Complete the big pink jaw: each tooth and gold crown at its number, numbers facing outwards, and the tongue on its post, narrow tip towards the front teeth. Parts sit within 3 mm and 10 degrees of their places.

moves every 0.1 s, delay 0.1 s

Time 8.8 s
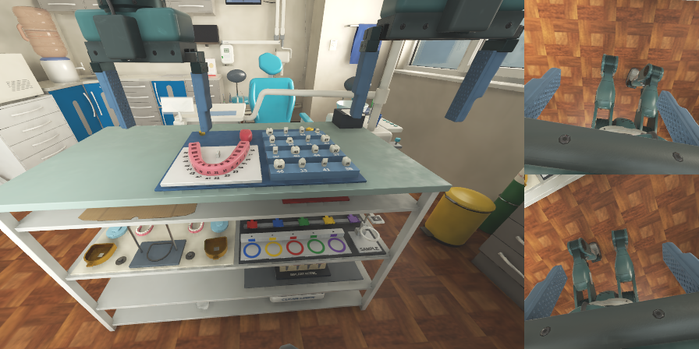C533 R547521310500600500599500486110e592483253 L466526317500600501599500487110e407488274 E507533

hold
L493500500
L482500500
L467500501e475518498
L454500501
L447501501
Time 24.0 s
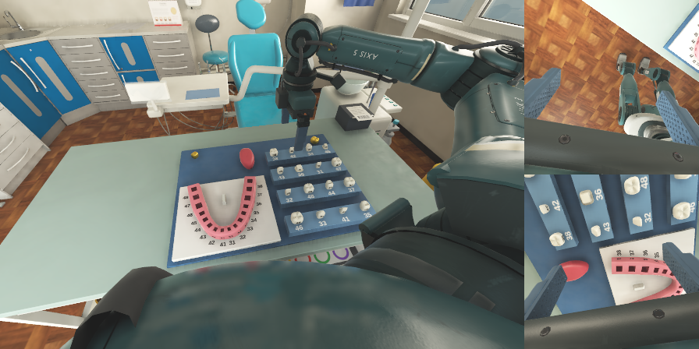C548 R521580353500600500517500401110e590535325 L389520261499600501587500549110e384497193 E470548

R508516507500500500460
R513527512500500500460
R517536516500500500460
R520541517500500499460
R520542517500500499462
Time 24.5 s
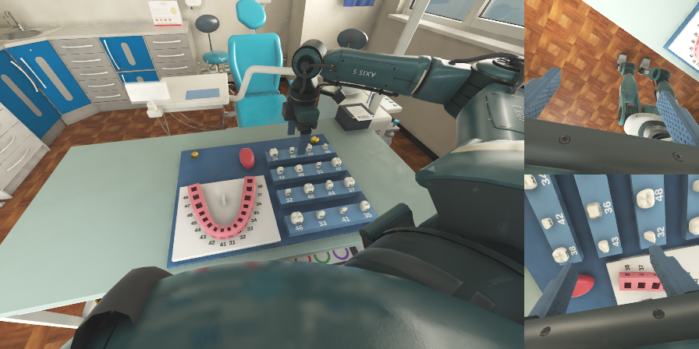C548 R527593359500600500517500402078e593538324 L389520261499600501587500549110e383497193 E470548

R518542516500500500500
R514540513
R508531508
R503521503
R501510501
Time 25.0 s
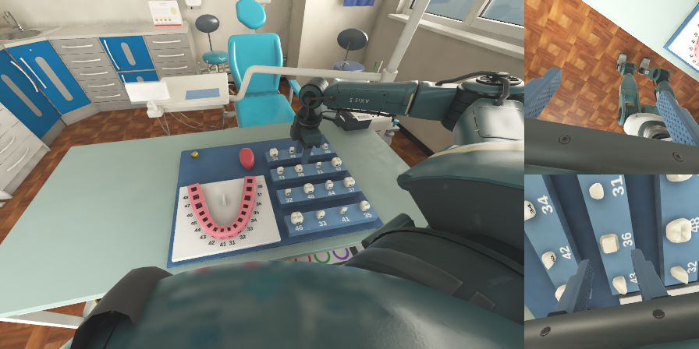C548 R535613365500600499517499402044e594544322 L389520261499600501587500549110e383497193 E470548

R500503500
R500500500
hold
R500500500
R500505501
R499511501
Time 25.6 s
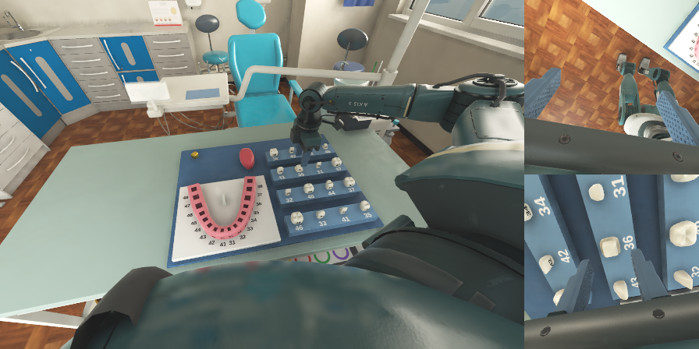C548 R535615365500600500517500402044e594545323 L389520261499600501587500549110e384497193 E470548

R499518501
R500521500
R500518500
R500512500
R500506500
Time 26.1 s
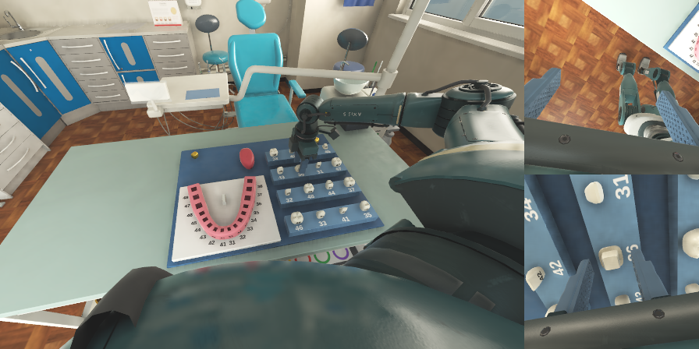C548 R535624366500600500517500401044e592547324 L389520261499600501587500549110e383497193 E470548

R500502500
hold
R500500500500500500465
hold
hold
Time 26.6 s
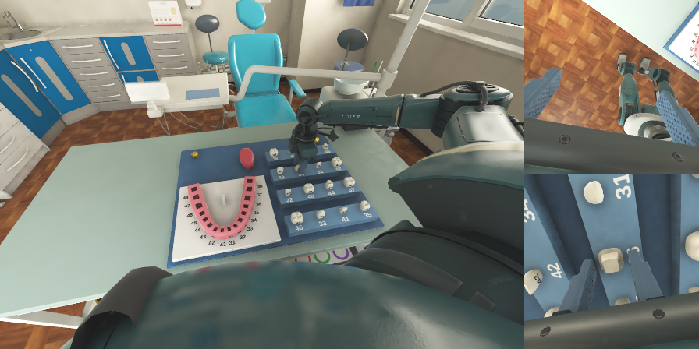C548 R535625366500600500517500402034e592548324 L389520261499600501587500549110e383497193 E470548

hold
hold
hold
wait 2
R500489500e501493500
R500477500
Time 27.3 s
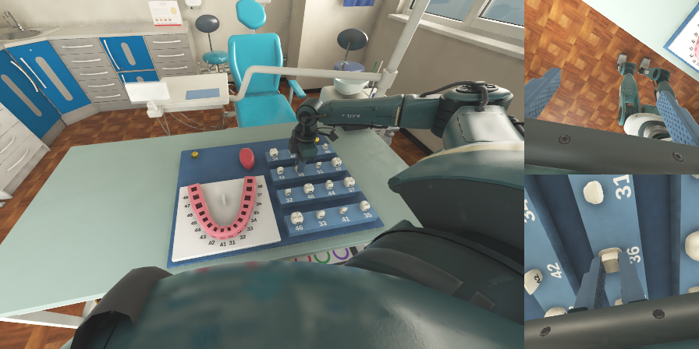C548 R535625366500600500517500402017e592548324 L389520261499600501587500549110e383497193 E470548

R498468499500495500500
R494465496500490500500
R488469492500485500500
R483476487500482500500
R477485483499481500500
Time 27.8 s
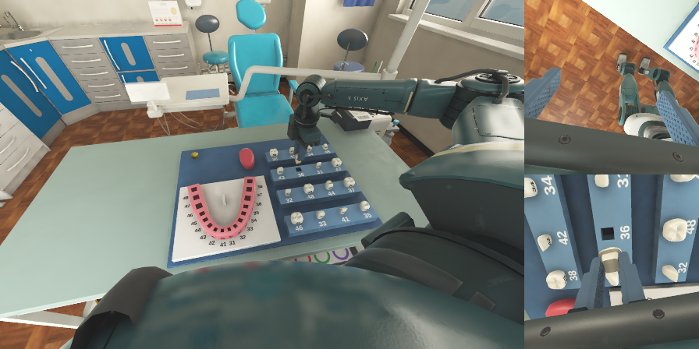C548 R531609363500600500534500406017e593543323 L389521261499600501587500549110e383497193 E470548

R475493481499481500500
R473497480500480500500
R474499480500480501500
R474500480500480501500
R474500480500481500500e482498510
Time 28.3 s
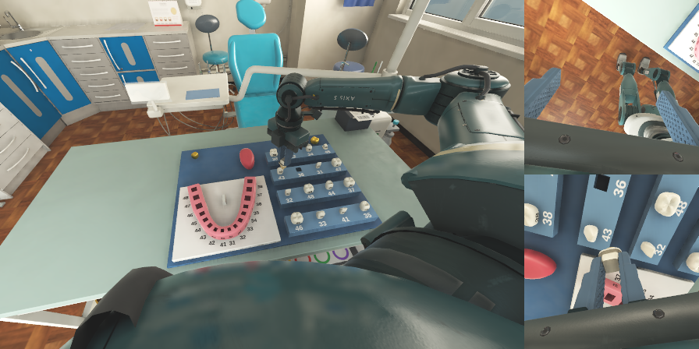C548 R518606353500600500566500425017e588543327 L389521261499600501587500549110e383497193 E470548

R473499480500481500500
R474499480499481501500
R474499479499480501500
R474500480500481500500
R473500480500481500500
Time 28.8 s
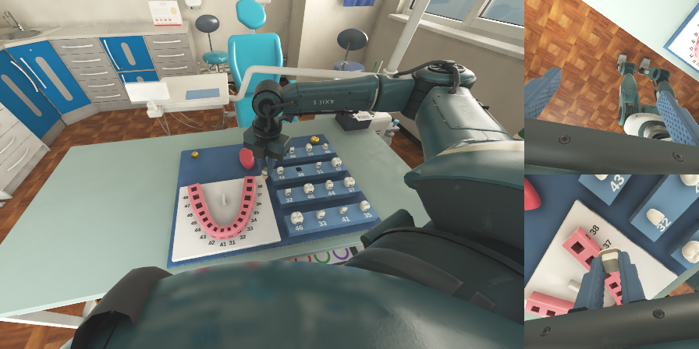C548 R503605342499600500589500453017e578543332 L389520261499600501587500549110e383497193 E470548

R474501480500480500500
R478507482500481501500
R482515485500483501500
R489520491500489500500
R495520497
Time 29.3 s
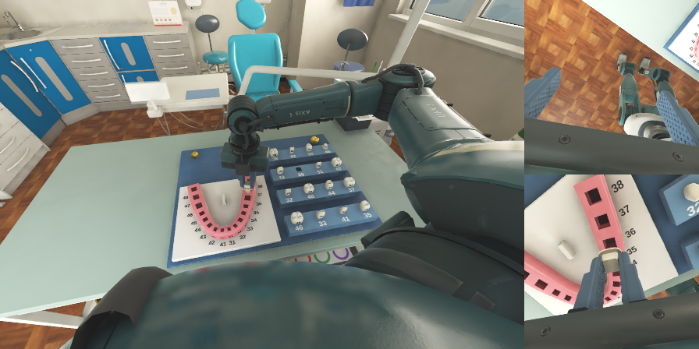C548 R491609333499600500599500486017e566545336 L389520261499600501587500549110e384497193 E470548

R499513499
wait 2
R500500500
hold
R501503501
R501505501500499500500e499499500
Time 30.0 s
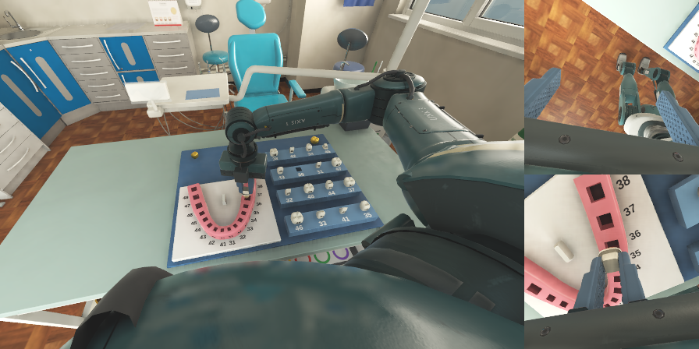C548 R490614333500600500599500487017e564548336 L389520261499600501587500549110e384497193 E470548

R501506501e500499500
R500505500
R500506500
R500505500
R500506500
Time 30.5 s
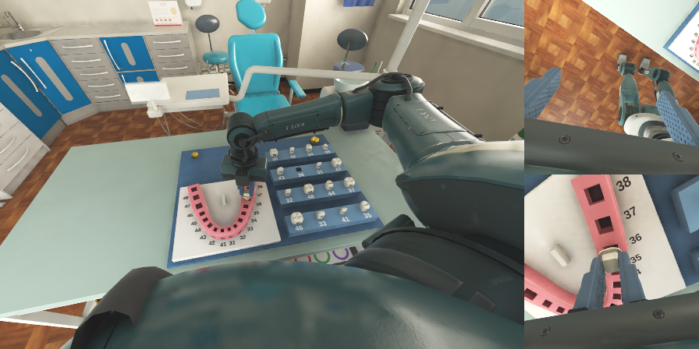C548 R491617333500600500599500488017e564548336 L389521261499600501587500549110e383497193 E470548

R500506500
R500505500
R500505500
R500506500
R500506500
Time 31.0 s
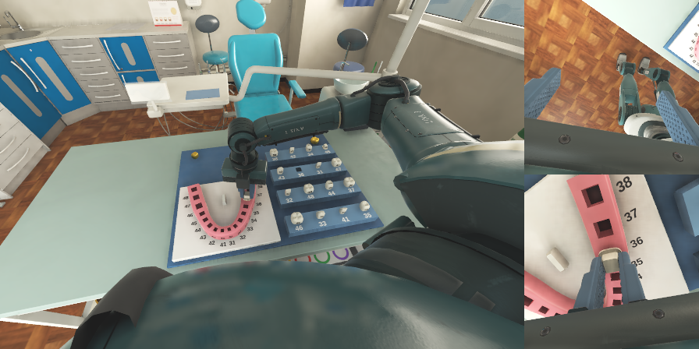C548 R491620333500600500599500488017e564550336 L389521261499600501587500549110e383497193 E470548

R500505500
R500503500
hold
hold
R500501500500500500510
R500501500500500500509
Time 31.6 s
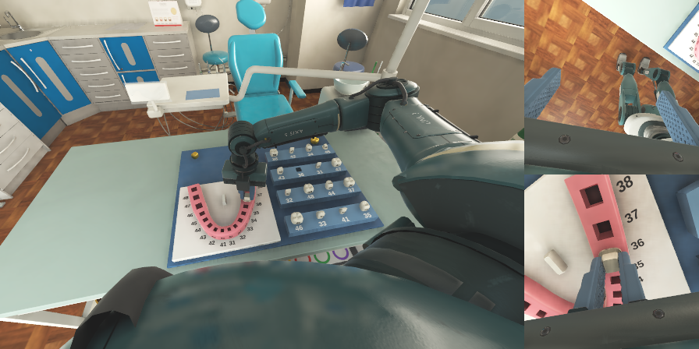C548 R491622333500600500599500488017e563551336 L389521261499600501587500549110e383497193 E470548

hold
hold
R500497500
R500488500
R502478502500501500512
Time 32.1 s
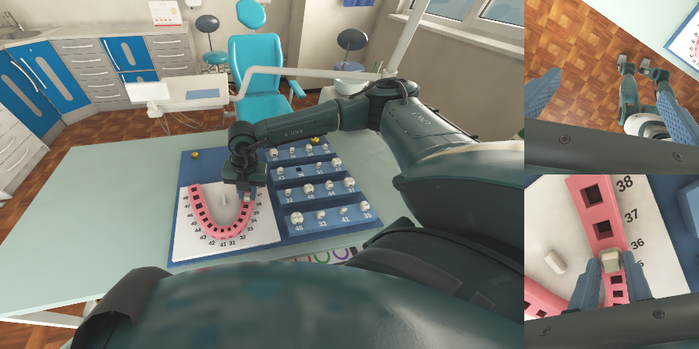C548 R491621333500600500599500488026e563551336 L389521261499600501587500549110e383497193 E470548

R509471508500505500500
R518469516500510499500
R528481524500514500500
R536494531500517500500
R540500534500519500500
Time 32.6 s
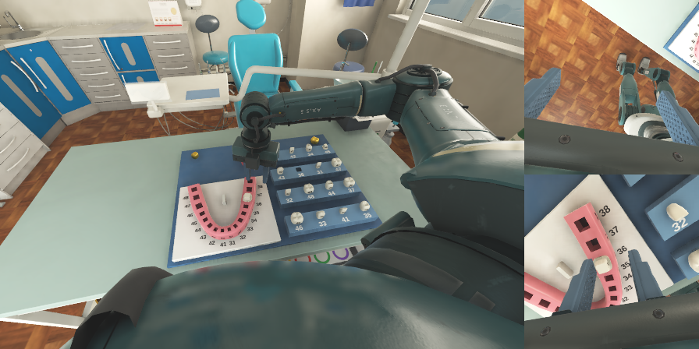C548 R500609341500600500596500471038e572545334 L389521261499600501587500549110e383497193 E470548

R541500535500519499500
R541501535500519499500
R540501534500519500500
R539500534500519500500e518495490
R539499534501519499500
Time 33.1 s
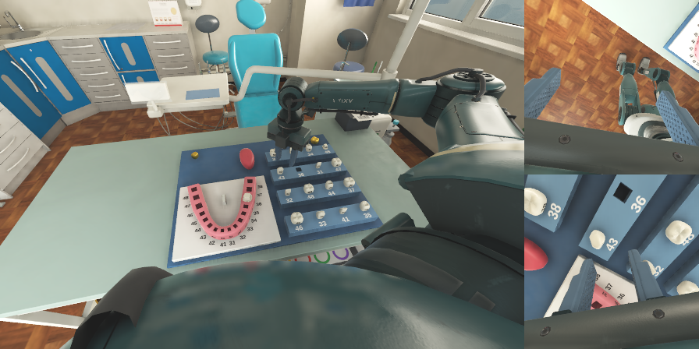C548 R522609359500600499579500439038e587544327 L389521261499600501587500549110e383497193 E470548

R539499534501519499500
R540500533500518500500
R540501534500518500500
R539500534501519500500
R539500534501519499500
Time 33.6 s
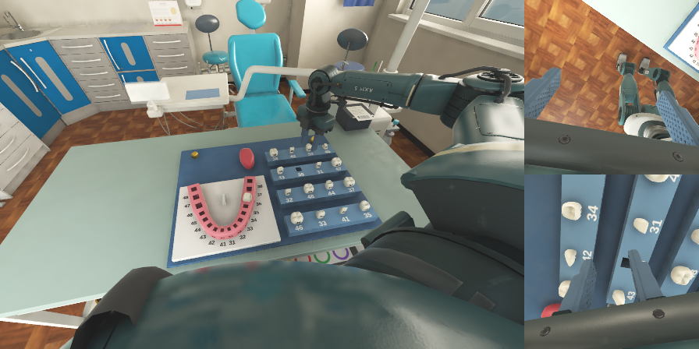C548 R544608378500600500553500415038e593543323 L389520261499600501587500549110e383497193 E470548

R539501533500519499500
R537504531500518500500
R533508528501516500500
R521514519501513499500
R510516509500509499500
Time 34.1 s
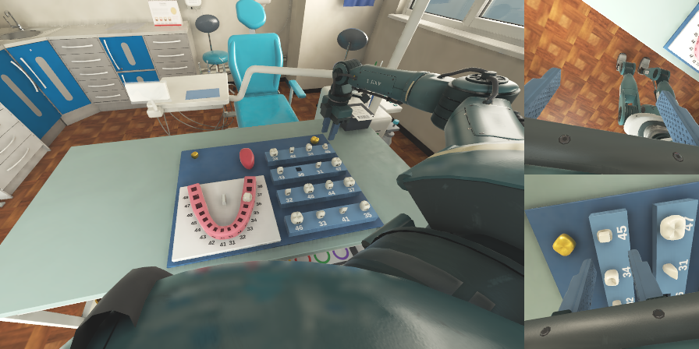C548 R564611394500600500522500403038e591544325 L389520261499600501587500549110e383497193 E470548

R503511502
hold
hold
hold
R498505501
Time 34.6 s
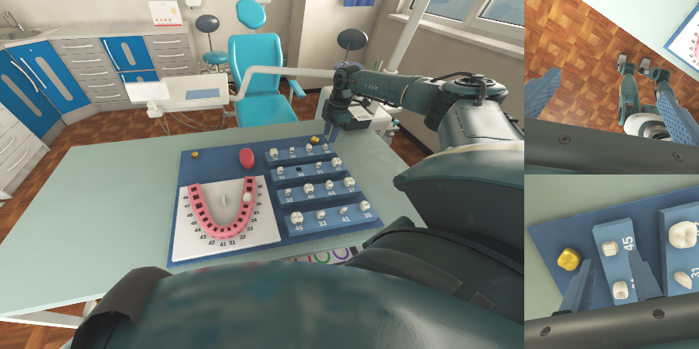C548 R565615395500600500517500401038e589546326 L389520261499600501587500549110e383497193 E470548

R498511501
R498518501
R498521501501500501500e496504502
R499518500
R500512500
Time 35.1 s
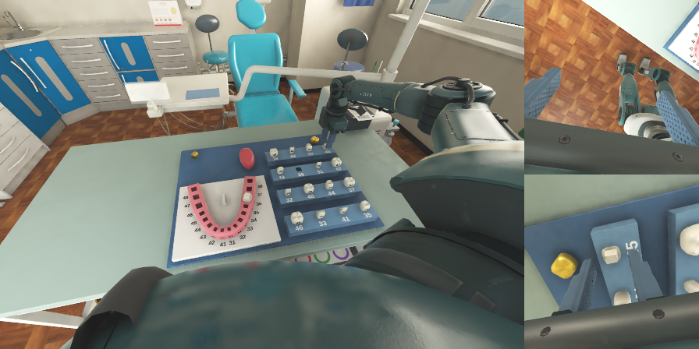C548 R565622395500600500517500401038e587548327 L389520261499600501587500549110e384497193 E470548

R500507500
hold
R500500500
R500500500500500500469
hold
hold
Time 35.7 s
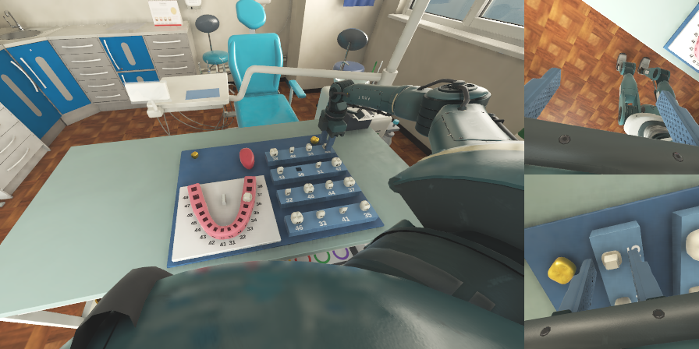C548 R565625396499600501517501401038e586549327 L389520261499600501587500549110e384497193 E470548

hold
hold
hold
hold
hold
R500490500
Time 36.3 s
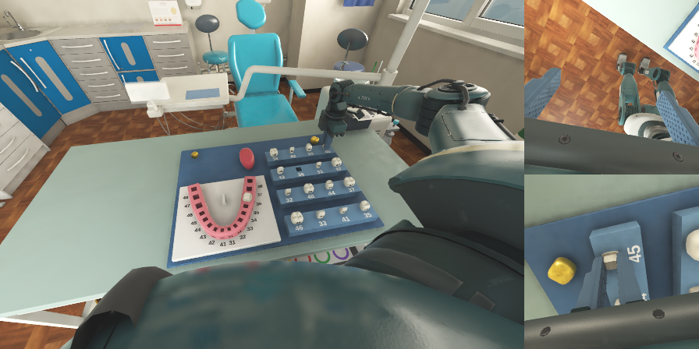C548 R564625396499600500517501401014e586549327 L389520261499600501587500549110e384497193 E470548

R499478499500501500500
R496464497500504500500
R489458493500507500500
R476464484500510500500
R465477475499512500500
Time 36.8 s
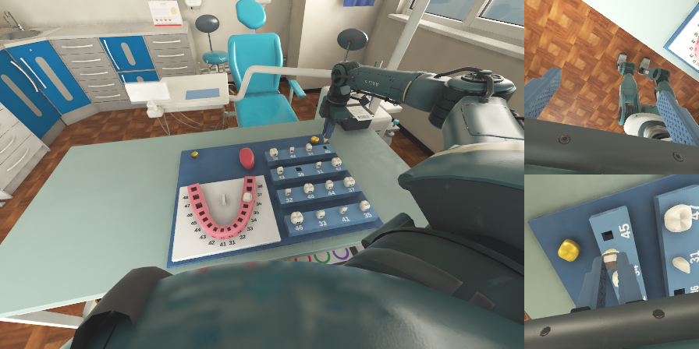C548 R561609393499600501509501400014e590544325 L389520261499600501587500549110e383497193 E470548

R459490470499513500500
R456497469500514500500
R455500468500515500500
R456501468499514501500e492496506
R456500468499514501500e489497507
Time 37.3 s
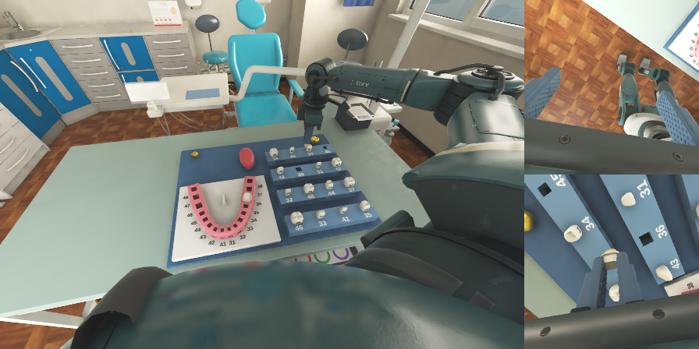C548 R538605377501600501484501401014e591542325 L389520261499600501587500549110e384497193 E470548

R455500467500514500500e485501509
R456501467500514500500e483501510
R455500468500515501500
R455499468500515501500
R455500468499514500500
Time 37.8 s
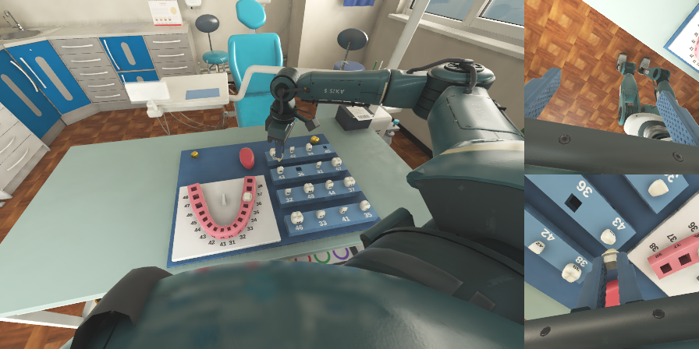C548 R514605360500600501459501409014e583542330 L389520261499600501587500549110e384497193 E470548

R456500468499514500500
R456499468500514500500
R456499468500514501500
R456500468500514501500e462501508
R456500468499514500500e458499507
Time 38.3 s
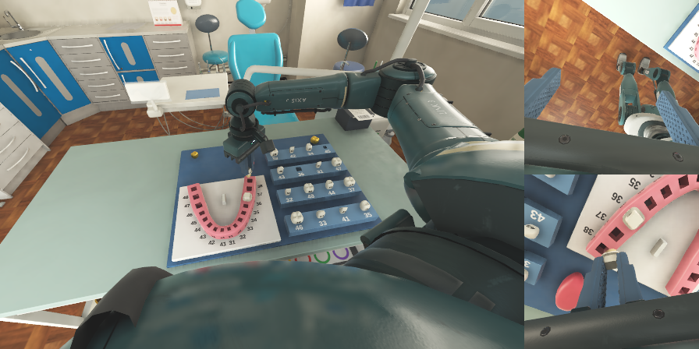C548 R489605343500600500437501423014e565543336 L389520261499600501587500549110e384497193 E470548

R456500468499514500500 Le500501500
R456500467500515500500
R456500468500514500500
R461510471500513500500
R467516476500512501500
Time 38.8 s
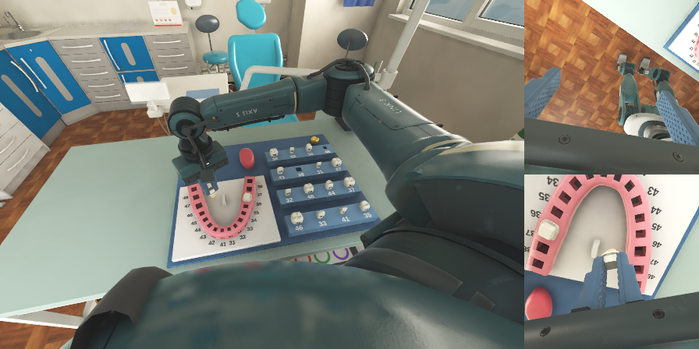C548 R465606326501600500419501441014e540543338 L389521261499600501587500549110e383497193 E470548

R481521485500508501500
R493520495
R499512499
R500504500
hold
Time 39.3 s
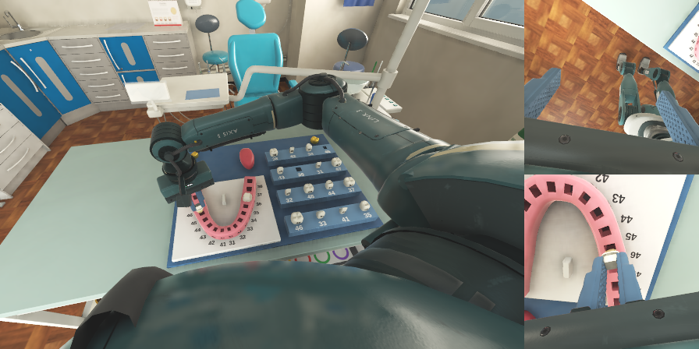C548 R458614321500600500414500449014e530549336 L389520261499600501587500549110e383497193 E470548

hold
R501501500
R502503501
R502505501
R501506500
R500506500
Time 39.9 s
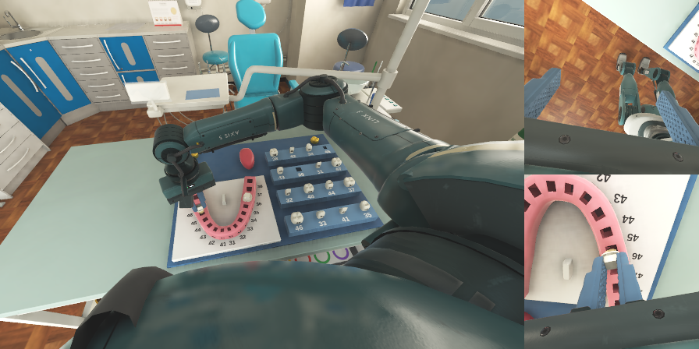C548 R459616321500600500414500449014e531549336 L389520261499600501587500549110e383497193 E470548

R500506500
R500506500
R500506500
R500505500
R500505500
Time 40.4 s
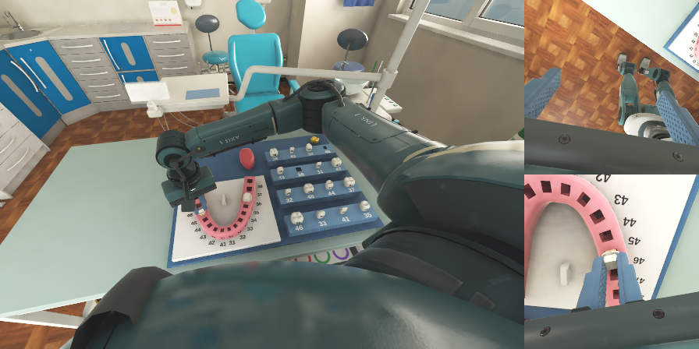C548 R459619321500600500414500449014e530551336 L389520261499600501587500549110e383497193 E470548

R500506500
R500506500
R500504500
hold
hold
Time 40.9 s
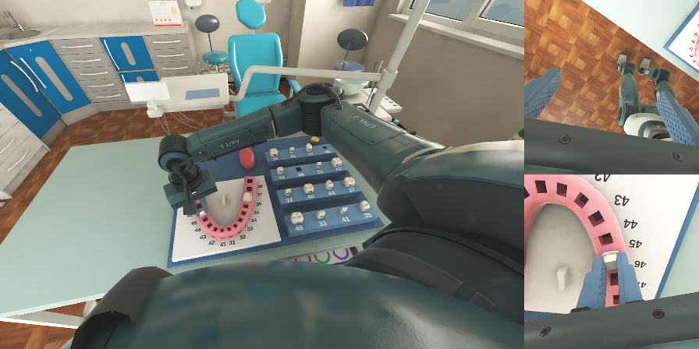C548 R459622321500600500414500449014e530552335 L389520261499600501587500549110e383497193 E470548

R500500500500500500510
R500500500500500500509
hold
hold
hold
R500494500
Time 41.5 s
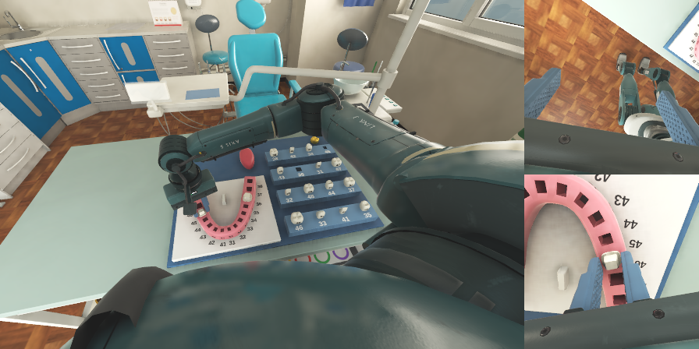C548 R459622321500600500414500449023e530552335 L389520261499600501587500549110e383497193 E470548

R500485500500500500519
R503475504500498500500
R508467511500494500500
R516473520500489500500
R524487530500485500500
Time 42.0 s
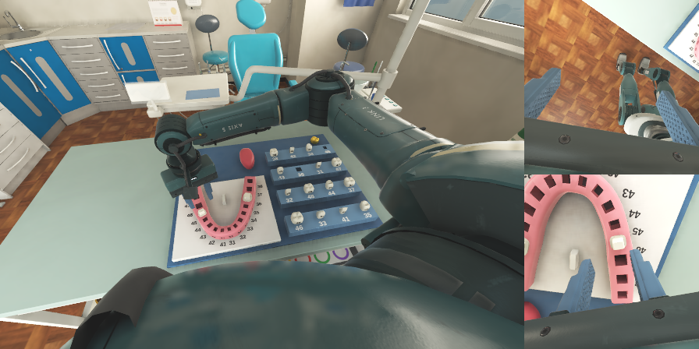C548 R461610324500600500417500444042e533547337 L389520261499600501587500549110e384497193 E470548

R529497536500482500500
R530500538500482500500
R529501537500482500500
R529501536500482500500
R529501536500482499500
